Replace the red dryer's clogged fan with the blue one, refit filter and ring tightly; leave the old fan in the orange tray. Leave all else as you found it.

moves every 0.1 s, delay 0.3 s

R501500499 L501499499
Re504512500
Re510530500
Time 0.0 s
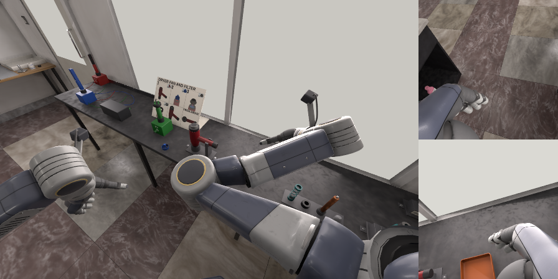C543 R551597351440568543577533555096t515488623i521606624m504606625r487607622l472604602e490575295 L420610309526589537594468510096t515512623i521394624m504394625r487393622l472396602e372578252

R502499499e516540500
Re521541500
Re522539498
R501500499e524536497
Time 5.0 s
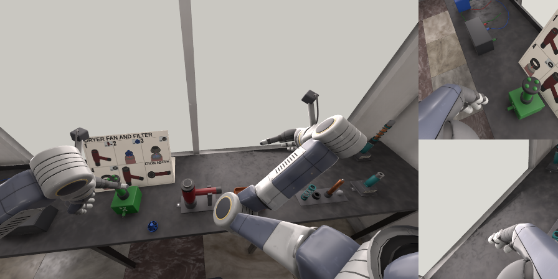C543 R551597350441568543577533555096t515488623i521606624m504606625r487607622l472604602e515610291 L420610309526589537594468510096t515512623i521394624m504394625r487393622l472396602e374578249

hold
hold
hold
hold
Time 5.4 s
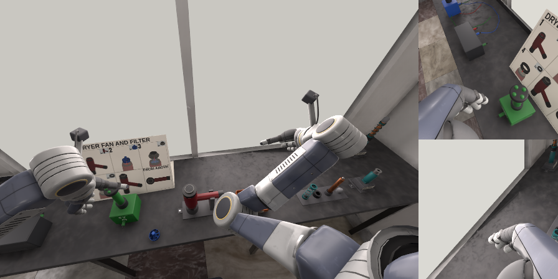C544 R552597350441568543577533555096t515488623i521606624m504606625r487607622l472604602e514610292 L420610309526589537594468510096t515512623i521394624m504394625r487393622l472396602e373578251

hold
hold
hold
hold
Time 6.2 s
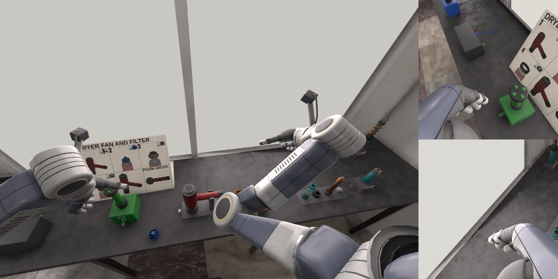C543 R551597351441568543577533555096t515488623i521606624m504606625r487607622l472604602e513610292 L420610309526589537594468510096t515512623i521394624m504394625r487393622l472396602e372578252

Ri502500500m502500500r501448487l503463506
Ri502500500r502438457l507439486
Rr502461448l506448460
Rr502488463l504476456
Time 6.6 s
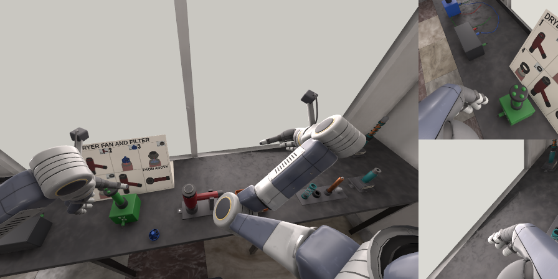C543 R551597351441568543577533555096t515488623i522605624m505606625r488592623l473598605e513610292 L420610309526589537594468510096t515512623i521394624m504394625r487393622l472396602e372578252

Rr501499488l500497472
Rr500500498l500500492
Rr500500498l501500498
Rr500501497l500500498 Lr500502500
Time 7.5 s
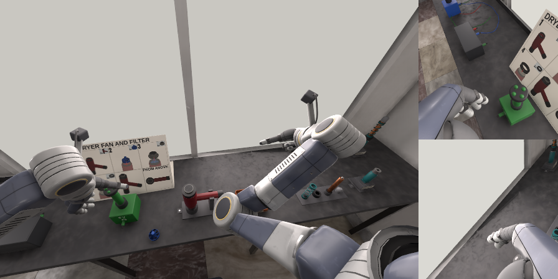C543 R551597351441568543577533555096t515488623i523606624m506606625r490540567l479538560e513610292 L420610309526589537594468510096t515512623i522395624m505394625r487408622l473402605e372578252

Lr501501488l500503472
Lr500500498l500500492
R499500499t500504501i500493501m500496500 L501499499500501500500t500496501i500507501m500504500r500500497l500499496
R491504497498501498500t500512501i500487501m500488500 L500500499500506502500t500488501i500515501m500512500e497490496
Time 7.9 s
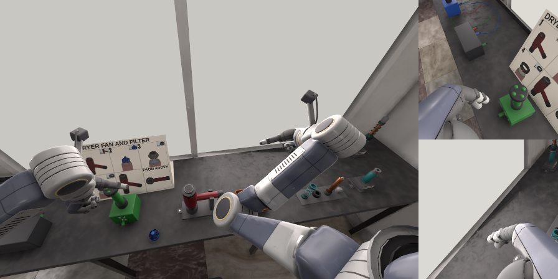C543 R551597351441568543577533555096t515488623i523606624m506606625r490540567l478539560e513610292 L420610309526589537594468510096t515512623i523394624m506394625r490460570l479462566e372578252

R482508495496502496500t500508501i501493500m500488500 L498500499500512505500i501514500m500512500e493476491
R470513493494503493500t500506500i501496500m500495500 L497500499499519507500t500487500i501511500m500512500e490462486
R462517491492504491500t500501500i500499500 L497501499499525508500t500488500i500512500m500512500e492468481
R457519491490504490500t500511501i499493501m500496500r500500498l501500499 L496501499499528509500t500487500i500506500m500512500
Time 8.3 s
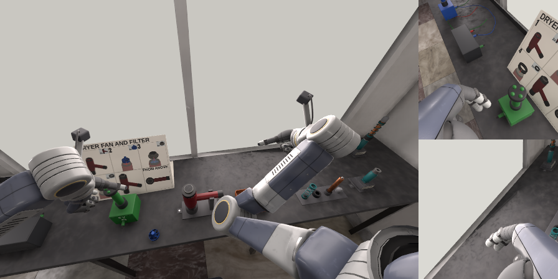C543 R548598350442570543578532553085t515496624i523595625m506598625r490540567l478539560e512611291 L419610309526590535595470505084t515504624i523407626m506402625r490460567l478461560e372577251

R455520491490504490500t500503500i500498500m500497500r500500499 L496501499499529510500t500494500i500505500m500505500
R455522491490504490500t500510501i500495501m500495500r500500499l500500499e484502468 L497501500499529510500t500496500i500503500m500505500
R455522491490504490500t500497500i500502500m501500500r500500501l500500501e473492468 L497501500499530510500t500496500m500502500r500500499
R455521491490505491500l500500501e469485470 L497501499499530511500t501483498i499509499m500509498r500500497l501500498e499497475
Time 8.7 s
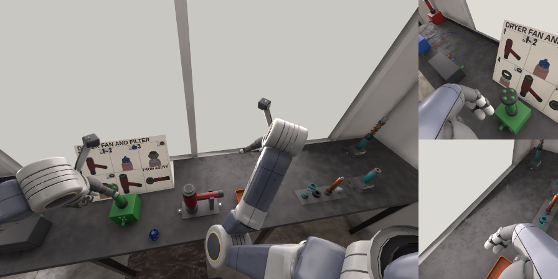C543 R532606347455582536585527544073t515503625i523591626m506593625r490540566l479539559e508618277 L418611309526594524593482469056t515489624i524418625m506417625r490460567l478461559e368565243

R455521491490505490500t500495499e471482474 L497500499499529511500t500496500i500503500m500503500r500500499l501500500
R455521491489504490500e474480479 L498501499499529510500t500504500i500498500m500499500
R455521492489504490500e478480486 L498501499499529510500t499508501
R456521492490504490500e480478491 L497501498501530509500
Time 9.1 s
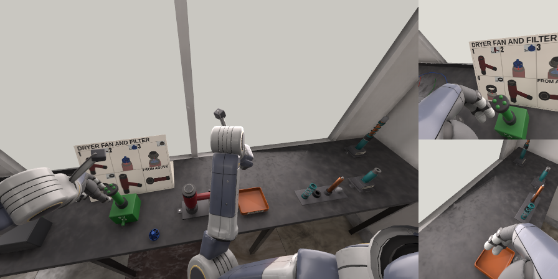C543 R512616343470592526592520534074t515502625i523592626m507592625r490540566l479539560e499616262 L415612309518598512573495431039t516478624i523425625m506423624r490460565l479461558e368562232

R456521491490504490500e481477496 L497501498504530507500
R458521491491504491500e481474501 L497501497507529506500
R462518492492504492500e483474506 L497502496509529504500
R471513494493503494500e489480510 L497501496510528503500
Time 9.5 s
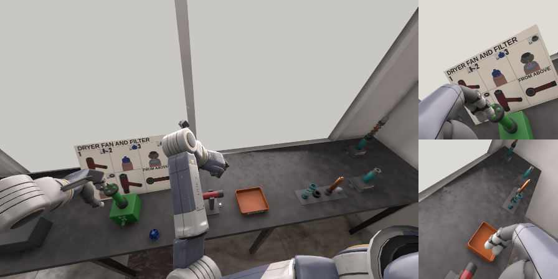C543 R493626339487598512596510526076t515501624i523592626m507592625r490540566l479539560e489607255 L413613309508600506536502407050t515485624i523421625m506421625r490460566l479461559e368559221

R481509496495502496500e495488511 L497501497509527503500
R491506498e498494507 L497501498508524503500
R498502499499500500500 L496501499508522503500e506511486
L497501498508522503500e506538486
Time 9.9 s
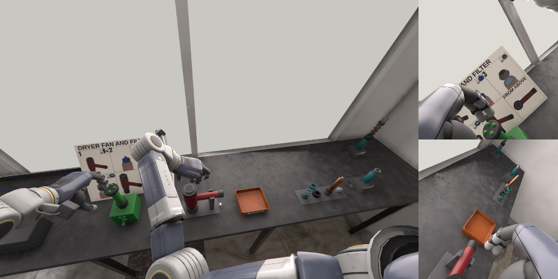C543 R479633336499600501598501520076t515501624i523592626m507592625r490540566l479539560e483597258 L412614308506599515494516401050t515486625i523421625m506420625r490460566l479461559e373557206

L497501497509525504500
L496501497509528504500
L496501498509528504500
R501500500 L498502498509526503500e505539512
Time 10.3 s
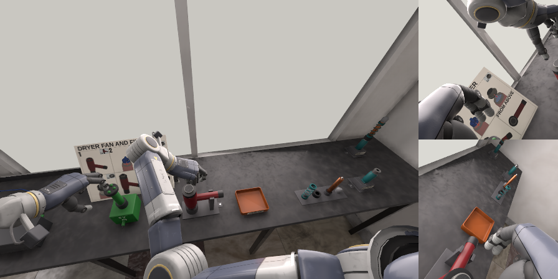C543 R477634335500600500598500520076t515501624i523592626m507592625r490540566l479539560e482596259 L410615308508597524461525412050t515486625i523421625m506420625r490460566l479461559e376561199

L499501498507521503500
L499500499505515502500
L499500499502508502500
L501500498501503501500
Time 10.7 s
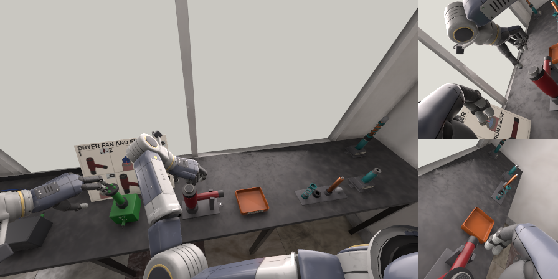C543 R477634335500600500598500520076t515501624i523592626m507592625r490540566l479539560e482596259 L408615307515593532429533438050t515486625i523421625m506420625r490460566l479461559e379581200

hold
hold
hold
hold
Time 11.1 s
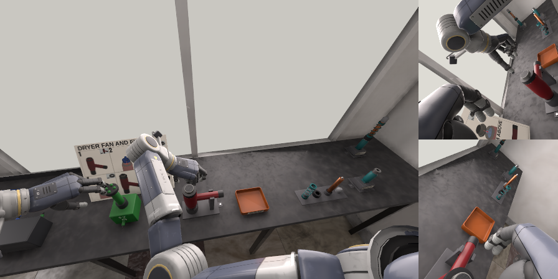C543 R477634335500600500598500520076t515501624i523592626m507592625r490540566l479539560e482596259 L408616307517592534422534447050t515486625i523421625m506420625r490460566l479461559e379585202

R502500499
L502499499
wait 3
R500508499t500502500i500501500m500499500
R499517499t500509501i500498500m499496500r500500499l500500499
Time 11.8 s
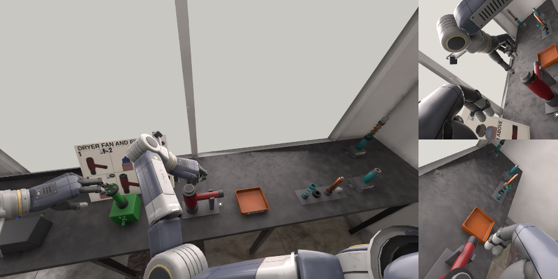C543 R477634335500600500598500520076t515501624i523592626m507592625r490540566l479539560e482596259 L408616307517593534422534447050t515486625i523421625m506420625r490460566l479461559e379585202

R498526499t500502500i500499500m500498500
R498530498t500508500i500498500m500496500
R499529498t500497500m500501500
R500524499r500500501l500500501
R501519499
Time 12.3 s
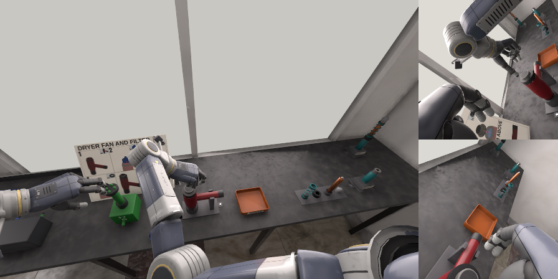C543 R476641335500600500598500520069t515506625i523591626m506590625r490540566l479539559e483598259 L408616307517593534422534447050t515486625i523421625m506420625r490460566l479461559e379585202

R501513499
R501507499
R501502499
hold
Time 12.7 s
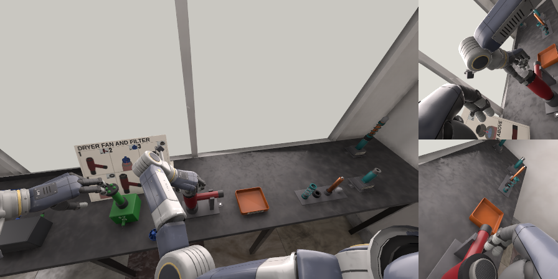C543 R475652335500600500598500520071t515504625i523590626m506590625r490540566l478539560e485602260 L408616307517593534422534447050t515486625i523421625m506420625r490460566l479461559e379585202

Rt500501500i500498500m500496500
Rt500509500i500490500m500488500
Rm500488500
Rt500509500i500491500m500495500
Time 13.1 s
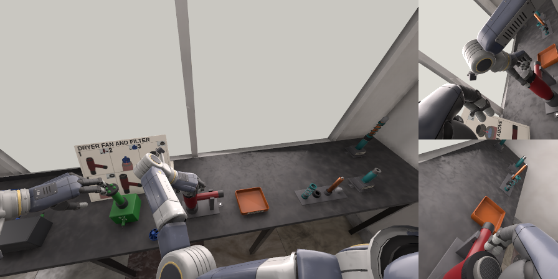C543 R475654335500600500598500520071t515504625i523590626m506590625r490540566l478539560e486602260 L408616307517593534422534447050t515486625i523421625m506420625r490460566l479461559e379585202

Rt500497500
Rt500505499i500497499m500495499r500500499l501500499
Rt501524496i499489498m500486497r500500497l501500497
Rt503541489i499482496m499480494
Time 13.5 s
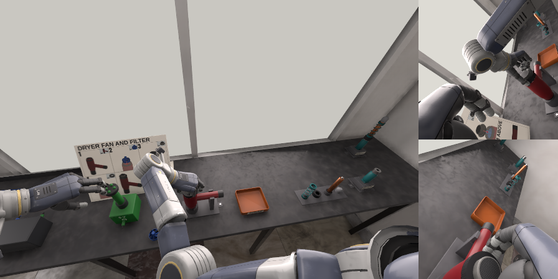C543 R475654335500600500598500520055t515511625i523581626m506581626r490540566l478539560e486602260 L408616307517593534422534447050t515486625i523421625m506420625r490460566l479461559e379585202

Rt504544487i498479496m499479493r500500497l500500497
Ri498477495m499476492r500500497
Rt503538489i498478496m500478493r500500497l501500498
Rt503532492i499482497m500481495r500500497l501501498
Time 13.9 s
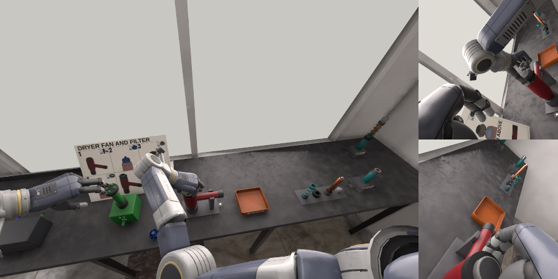C543 R475654335500600500598500520051t515513624i524580625m506579625r490540564l479539557e486602260 L408616307517593534422534447050t515486625i523421625m506420625r490460566l479461559e379585202

Rt502525495i499486498m500485496r500500497l501501498
Rt501518498i499490499m500489498l500500498
Rt501513499i499493500m500491499r500501497l500500498
Rt501510499i499494500m500493499l500500498
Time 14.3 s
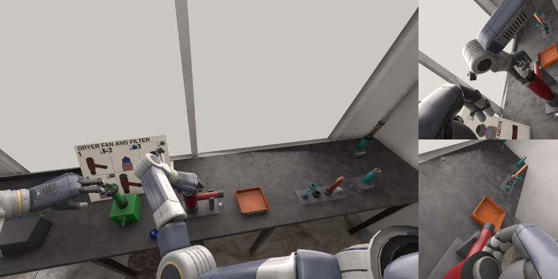C543 R475654335500600500598500520051t515512624i524579625m506578625r490540560l479540554e486602260 L408616307517593534422534447050t515486625i523421625m506420625r490460566l479461559e379585202

R501498499t501510500i500495500
Rt501516498i499493499m500492498r499502499l500501499
Rt501524496i499489498m500488497
Rt502533493i499484497m500484495
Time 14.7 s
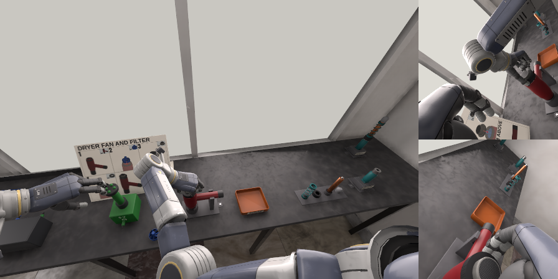C543 R475654335500600500598500520053t515510624i524579626m506578626r491541557l479540552e486602260 L408616307517593534422534447050t515486625i523421625m506420625r490460566l479461559e379585202

Rm500483495l500501500
R501498499500495500500t502529494i499485497m500484495e499500495
R501498499500485500500t502527495i498486498m500485496e502506486
R501499499501472500500t501524496i498488498m500487497
R501499500501458501500t497522496i499489498m500489497r500501499
R501499500500449501500t495521497i500489499
R501499501500446500500t495520497m500490498e531530471
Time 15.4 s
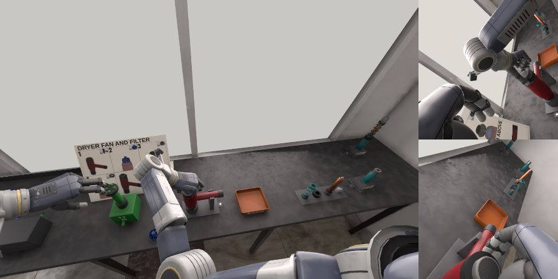C543 R475654335500600499596500529051t518512625i524579625m506577625r490542556l478542551e486603257 L408615307517593534422534447050t515486625i523421625m506420625r490460566l479461559e379585202

R500499501500446500500i499490499
R500499500500446500500t500520497
R500499499501446500500t502520497
R501499499501446500500
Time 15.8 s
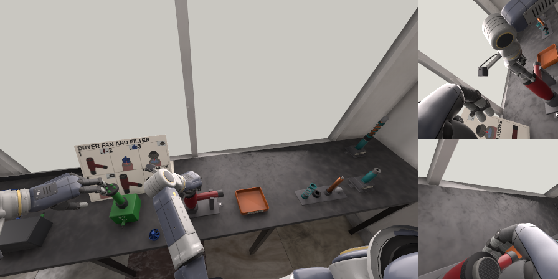C543 R475654336500600499554501584052t515511624i524579625m506578625r490543556l478542551e497616244 L408616307517593534422534447050t515486625i523421625m506420625r490460566l479461559e379585203

R501499500500446500500t502522497m501488497
R500499500499446501500t501523497i499489499m500487497e508505523
R499499499499446501500t501524496
R499499498500446501500i499489498
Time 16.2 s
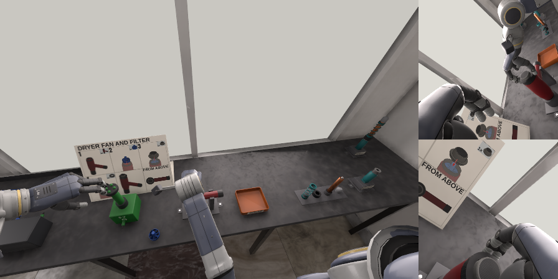C543 R475654336501600500477500597052t515511624i523579626m506578626r490543556l478542551e512626243 L408616307517593534422534447050t515486625i523421625m506420625r490460566l479461559e379585203

R500499498500446501500t501523496e487488541
R500499499499446501500
R500498499499446500500
R501498499500446500500
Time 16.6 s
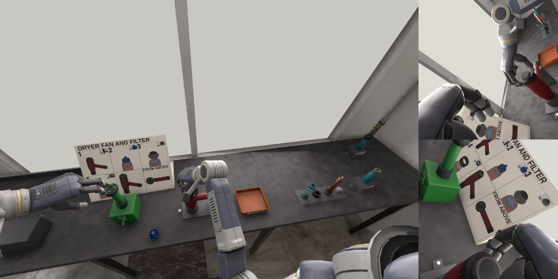C543 R474654336501600500414500551052t515511624i523579626m506577626r490543556l478542551e513627254 L407616307517593534422534447050t515486625i523421625m506420625r490460566l479461559e379585202

R501498498500446501500e495477545
R501498498500447501500t500522497i499490499m501489497
R502498498500455500500
R502498499500469500500
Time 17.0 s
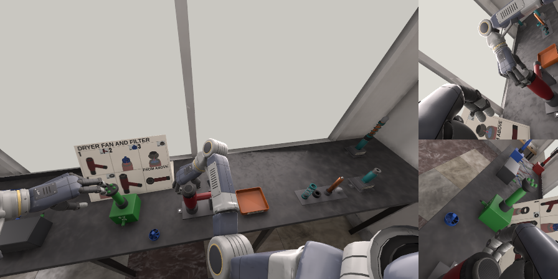C543 R474654335501600500404501472052t515511624i523578625m506577626r490543556l478542551e509620274 L408616307517593534422534447050t515486625i523421625m506420625r490460566l479461559e379585202

R501498499500478500500
R501499499500482500500
R501498499500482500500e506491514
R501498499501482500500t500520498i499491499m500490497e514493518
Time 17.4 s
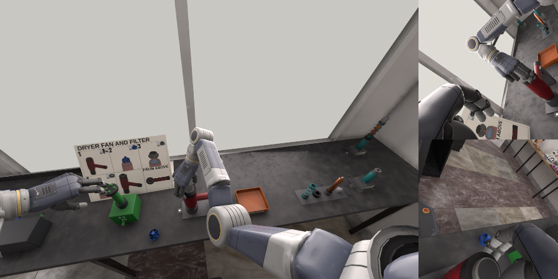C543 R474654335500600500441500419052t515511624i523578625m507577626r490543556l478542551e509611288 L408615307517593534422534447050t515486625i523421625m506420625r490460566l479461559e379585202

R501498499500482500500t500510500i500496500m500495499e516492519
R501499498500481501500t500500499i500501500m500500501e512489519
R502499499500485501500t500499500i500502500m500502500
R502499499500493500500t500498500i500503500m500503500
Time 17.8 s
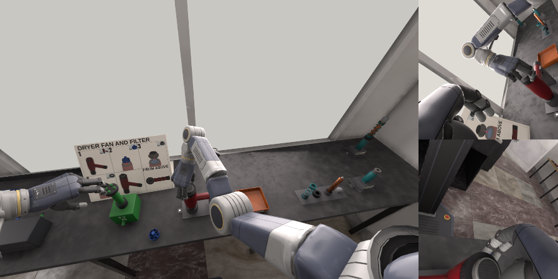C543 R474654335500600500465500406052t515511624i523578626m507577626r490543556l478542551e512608294 L408616307517593534422534447050t515486625i523421625m506420625r490460566l479461559e379585202

Rt500497500i500503500m500504499
Rt500494500i500507500m500509500r500498502l500499502
Rt499497500m500507500r500499504
Rt499499500r500497504l501498505
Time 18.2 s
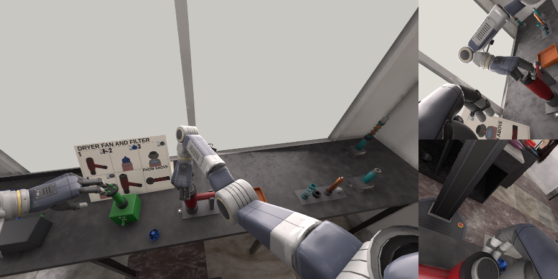C543 R474654335500600500485500401057t516509624i524581626m507580626r490543556l478542551e515604299 L408616307517593534422534447050t515486625i523421625m506420625r490460566l479461559e379585202

Rr500499505l500499504
R501500498t500501500r500500504l500500503
Rr500500504l500500502
Rr500500502
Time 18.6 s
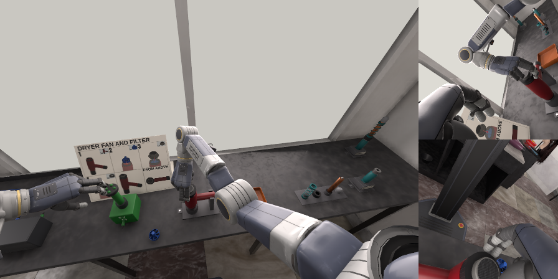C543 R474654335500600500485500401068t515504624i524588626m507588626r490541559l478540554e514604299 L408616307517593534422534447050t515486625i523421625m506420625r490460566l479461559e379585202

Rr500500502l500500501
Rr500500502l501500501
R502499499500502500500
R502499499500511500500
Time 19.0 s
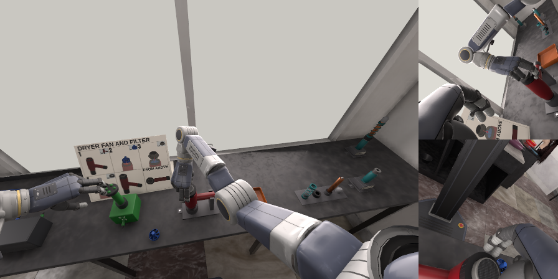C543 R474654335500600500485500401067t515505624i524588626m507588626r490541565l478540558e515604299 L408616307517593534422534447050t515486625i523421625m506420625r490460566l479461559e379585202

R502499499500522500500l500499501
R501500499500536500500
R501500499500548500500
R502499499500553500500
R502499499500553500500
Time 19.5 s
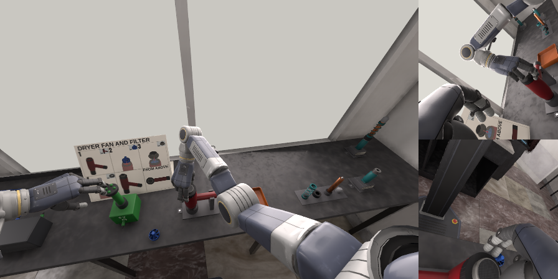C543 R474654335500600500469500405067t515505624i524588626m507588626r490540566l479540559e516608297 L408616307517593534422534447050t515486625i523421625m506420625r490460566l479461559e379585202

R501500499500553500500
R501500499500554500500
R501499499500554500500
R501499499501553500500
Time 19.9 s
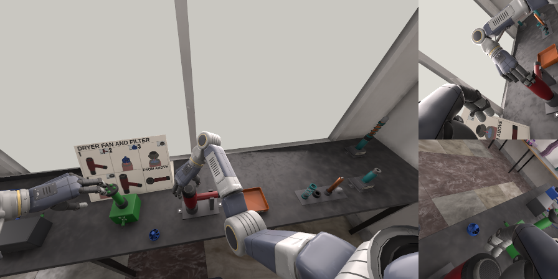C543 R474654335500600500412500452067t515505624i524588626m507588626r490540566l478539559e521621283 L408616307517593534422534447050t515486625i523421625m506420625r490460566l479461559e379585202

R501499499501553500500
R501499499500553500500
R501499499500552500500
R500500499500552500500
